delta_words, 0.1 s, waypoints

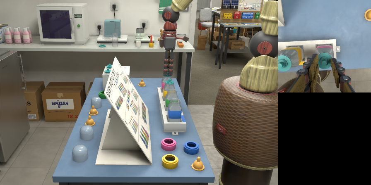R 150 425 1313, 0 100 0, 0 0 100, 29. Base. Camera 578, 0 39 92, 100 -1 0

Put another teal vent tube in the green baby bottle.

R up 9 cw 1 B500500500
